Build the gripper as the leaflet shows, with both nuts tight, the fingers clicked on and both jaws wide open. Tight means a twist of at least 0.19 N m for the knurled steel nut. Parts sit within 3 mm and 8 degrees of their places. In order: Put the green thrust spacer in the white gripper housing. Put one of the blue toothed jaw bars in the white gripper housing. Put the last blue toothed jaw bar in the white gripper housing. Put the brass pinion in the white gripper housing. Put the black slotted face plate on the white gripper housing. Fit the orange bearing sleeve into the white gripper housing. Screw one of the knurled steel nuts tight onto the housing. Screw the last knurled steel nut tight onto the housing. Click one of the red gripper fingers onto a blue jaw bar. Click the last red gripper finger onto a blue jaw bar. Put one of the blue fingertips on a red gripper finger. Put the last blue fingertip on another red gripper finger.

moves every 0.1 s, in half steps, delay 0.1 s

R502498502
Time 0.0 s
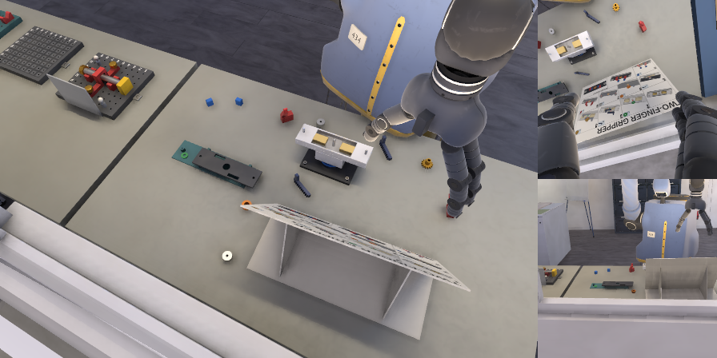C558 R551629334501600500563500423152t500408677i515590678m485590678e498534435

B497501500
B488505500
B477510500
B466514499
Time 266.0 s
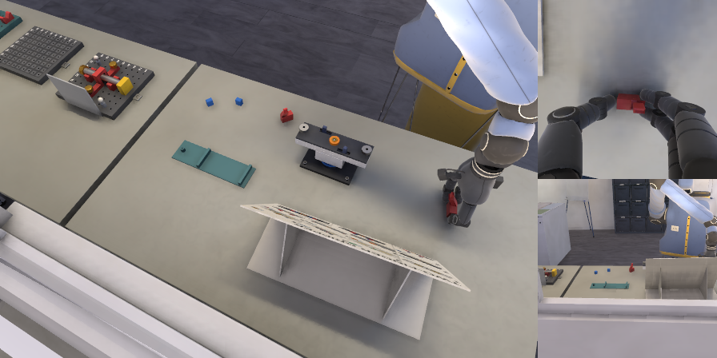C558 R605718358500600499524501597036t500470677i515529678m485529678e547566428

Rt500505500i500495500m500495500
Rt500505500m500495500
Rt500503499i500498499m500497499
Rt500511496i500493497m500492497
Rt500518493i500487496m500487495
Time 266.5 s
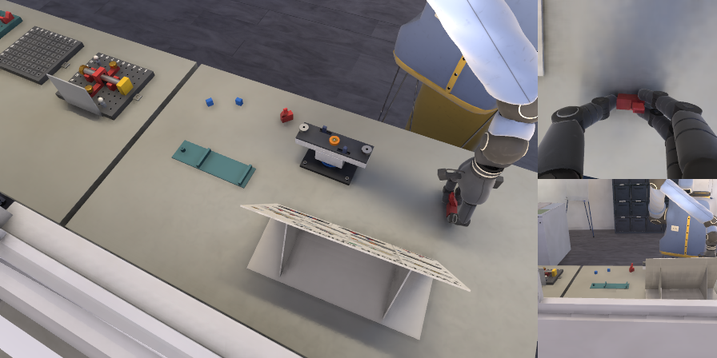C558 R605718358500600499524501597031t500473677i515526678m485526678e547566428

Rt500519492i500486495m500486495
Rt500519493i500485496m500485496
hold
hold
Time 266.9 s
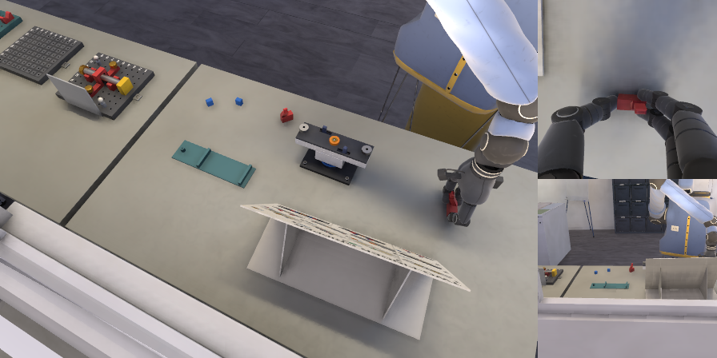C558 R605718358500600499524501597028t500475676i515526678m485525678e547566428

R500474502m500485495
R495450507e495470527
R474424519500504500500e482452551
R453410530500506500500e466446571
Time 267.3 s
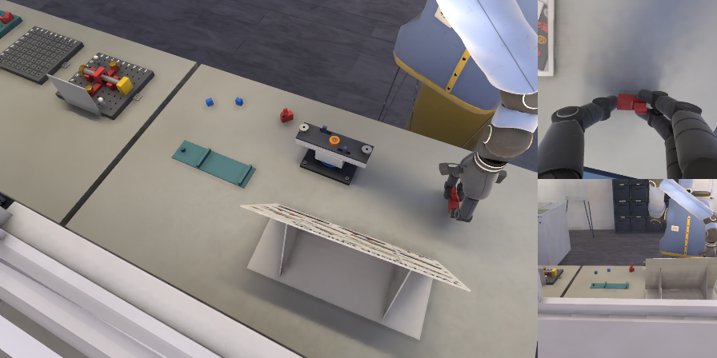C558 R604711359500600499524501597028t500475676i515526678m485525678e547562431

R432412540500506500500e452448582
R419426548500508500500e446456587
R409438551502510500500e444464587
R406448554502510500500e444470587
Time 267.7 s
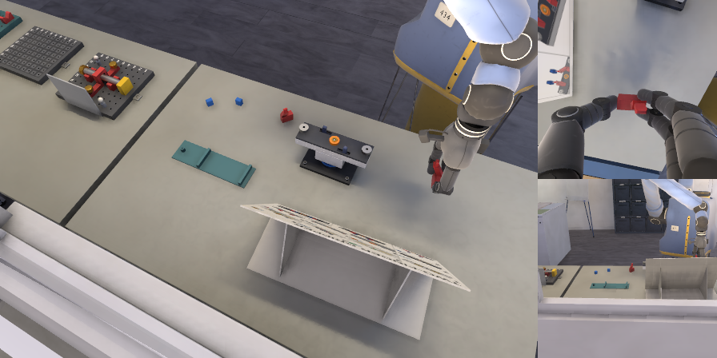C558 R588693368500600498530502595028t500475676i515525678m485525678e537551449

R404456554502510500500e446476587
R402462556502510500500e448482587
R402470556502510500500e452488584
R402476556502510502500e455490580
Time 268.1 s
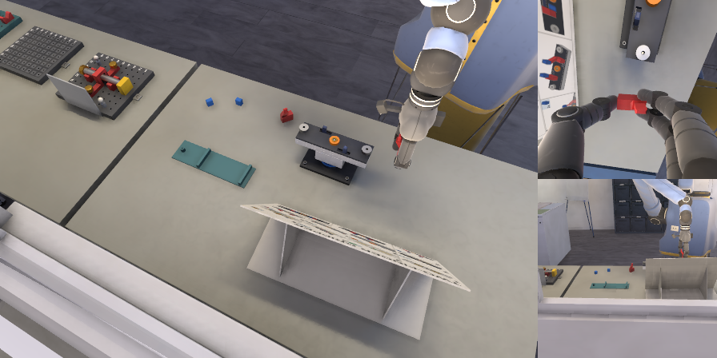C558 R563684382501600498538501592028t500475676i515525678m485525678e522544475

R409484551502510502500e460496569
R419492546500510502500e463502561
R434502536500508502500e469506544
R451510528502506502500e477508527
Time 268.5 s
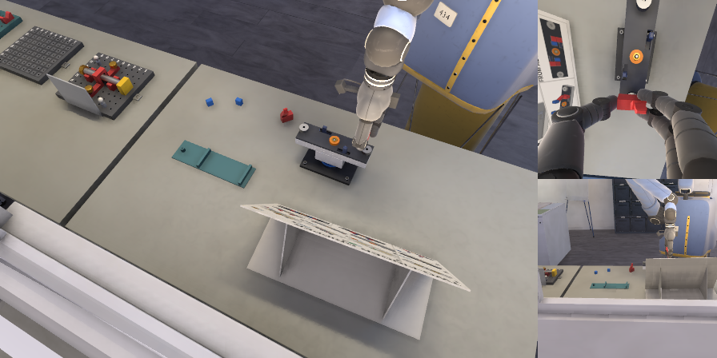C558 R544682392501600498545501590028t500475676i515525678m485525678e514544489

R472516516
R489516507
R496512502
hold
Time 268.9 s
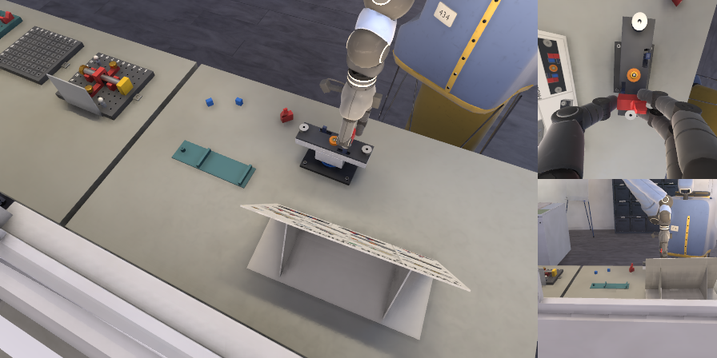C558 R540686394500600499546500589028t500475676i515525678m485525678e512545490

R504500500
hold
hold
hold
hold
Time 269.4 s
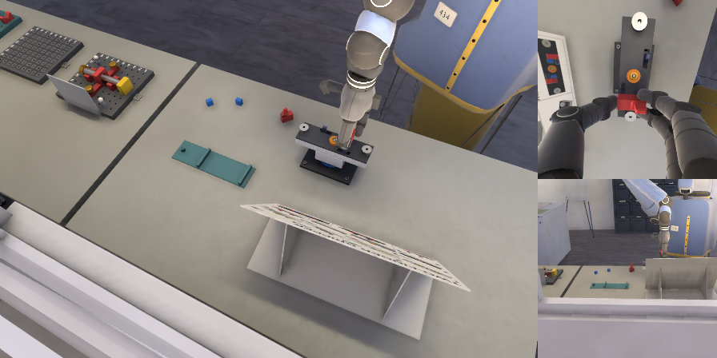C558 R539686394500600499546501589028t500475676i515525678m485525678e511546490

R502498500
Rt500519493i500483494m500484494
R502502498502500500500t500521492i500482494m500482494
R500506498
R500508498504500500500
R502508498504500500500
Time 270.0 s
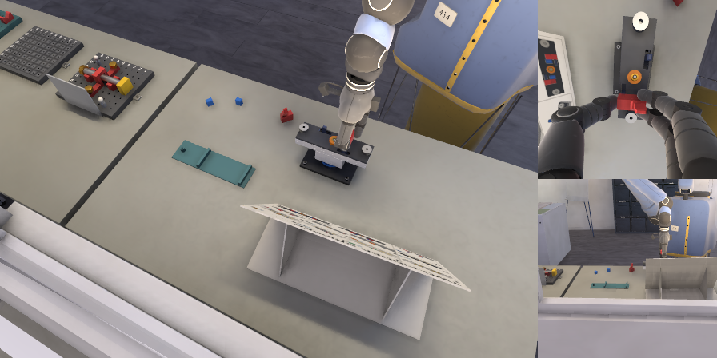C558 R539688394500600501546499589028t500475676i515525678m485525678e511547489

R502510498
R502514498
R504516500
R504516500
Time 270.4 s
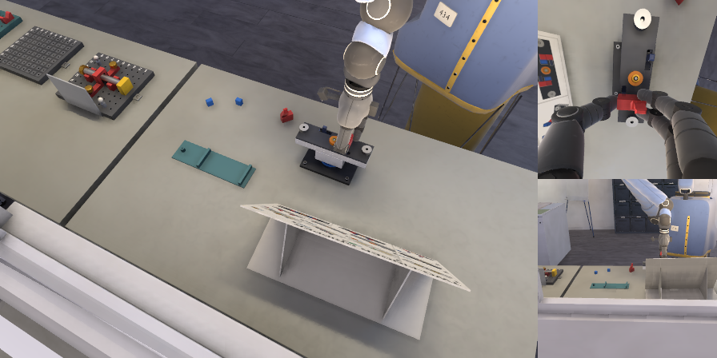C558 R539691394501600502546498589028t500475676i515525678m485525678e510549486

R502516500
R502516500
R504516500e497508488
R504516500e497508488
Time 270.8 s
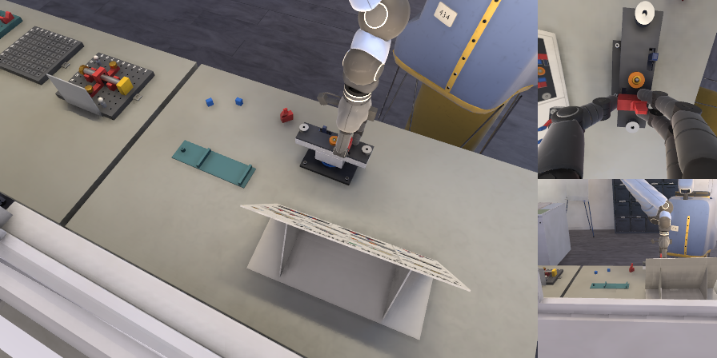C558 R539694394501600502546498589027t500475676i515525678m485525678e509550485

R502516500e495512491
hold
R502514500
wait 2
R502506500
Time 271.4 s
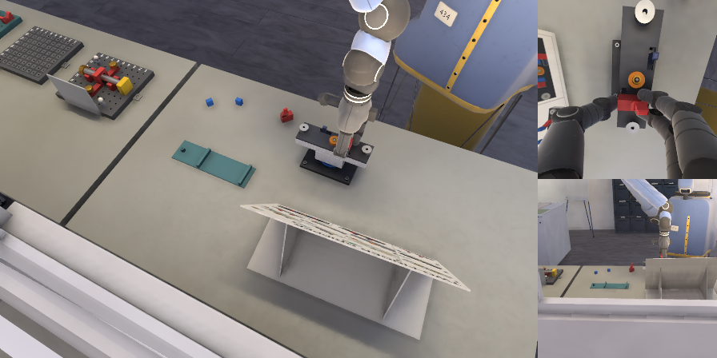C558 R539695394501600502546498589027t500476675i515526677m485525678e510550484

R504500500
R508498497
R513500494500500500500
R515500494
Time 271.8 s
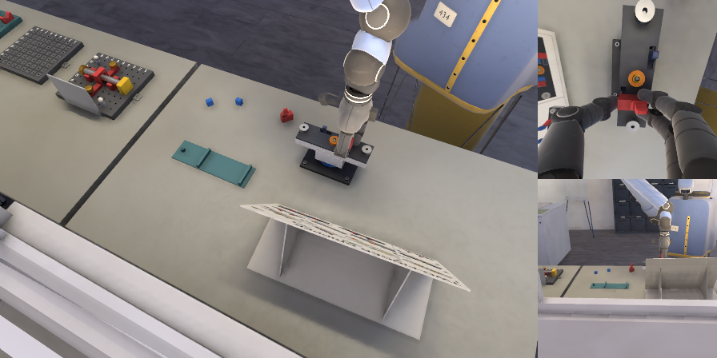C558 R540694393501600502546498589027t500476675i515526677m485525678e510550484

R513500494
hold
R508498497
R506494497
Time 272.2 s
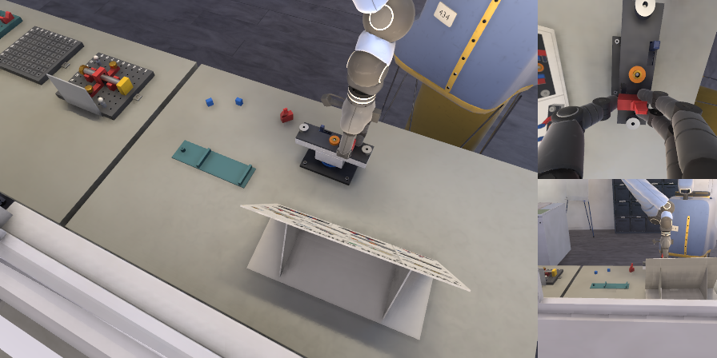C558 R541694393501600502546498589027t500476675i515526678m485524678e510550483

R504492500
R504492500
Rt500522491i500483494m500484494
hold
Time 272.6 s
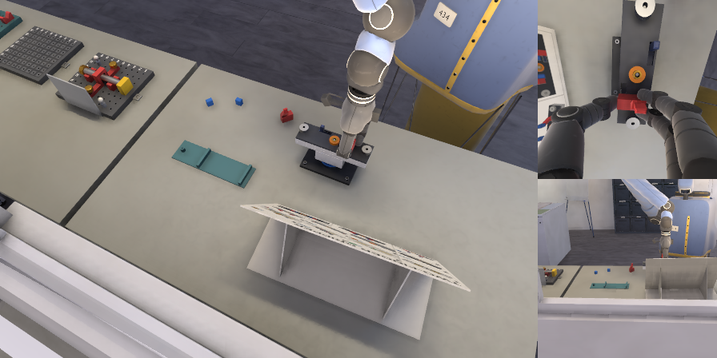C558 R541694393501600502546498589027t500475676i515526678m485524678e510550483

hold
R506496497
R504498498t500517494i500487496m500488496
R504498498t500506498i500495499m500496499
Rt500499500i500501500m500501500
R504498500t500498500i500502500m500502500
Rt500497500i500503500m500503500
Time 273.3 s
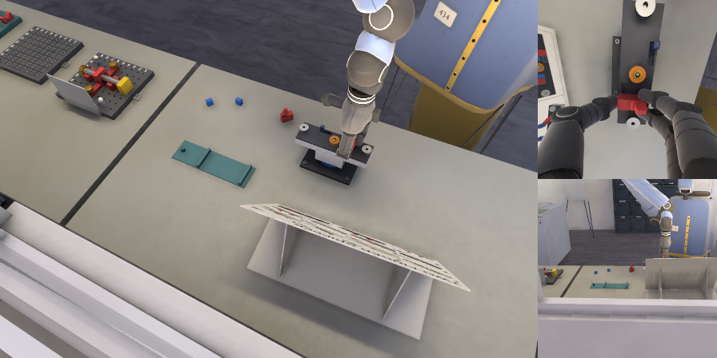C558 R541694393501600502546498589031t500473676i515528678m485526678e510550483

Rt500496500i500503500m500504500
Rt500493500i500505500m500507500
Ri500505500m500505500
Rt500496501i500502500
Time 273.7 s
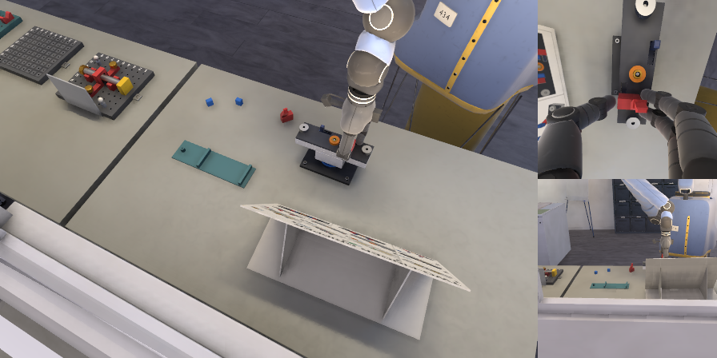C558 R541694393501600502546498589043t500467676i515533678m485532678e510550483

hold
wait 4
R504494500
R504476500
R502452502e515478520
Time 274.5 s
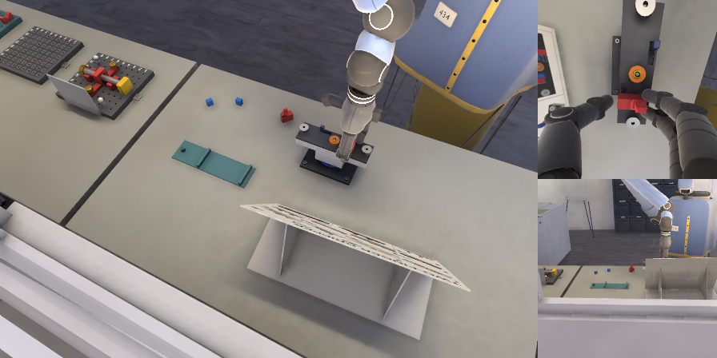C558 R541693393501600502546498589046t500465677i515533678m485533678e511549484

R499422508500502500500e521464540
R492408517500508500500e517462556
R467432546500520500500e495476577
R441470576500532500500e471498592
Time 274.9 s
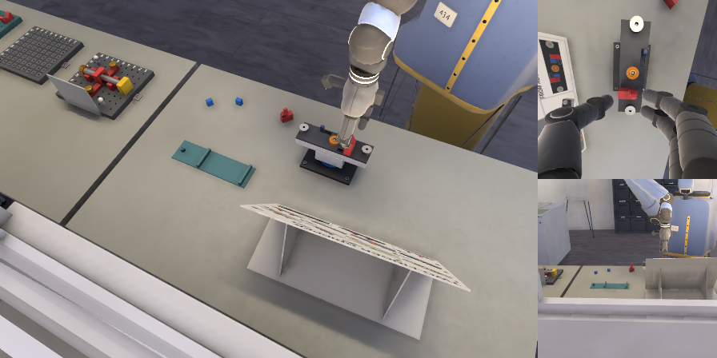C558 R540679395501600502548498588046t500465677i515533678m485533678e514543492

R430496589500538500500e457512598
R430508591500538502500e457518594
R434518589500538502500e460524587
R436524584500538502500e462528585
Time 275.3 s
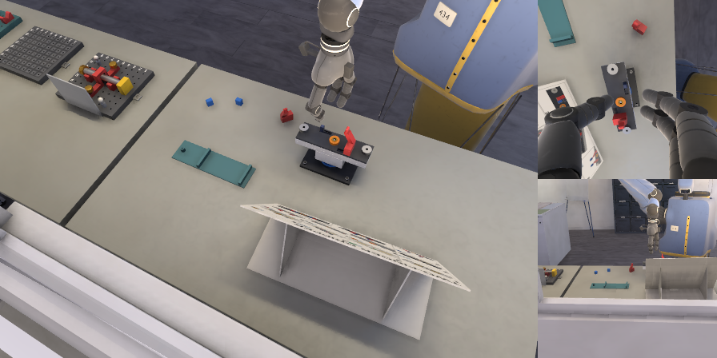C558 R525676413501600500570499572046t500465677i515533678m485533678e506544514

R436532584500536502500e462532583
R437538582500536502500e457542580
R444546573500532502500e436574574
R455550562500526502500e419604566
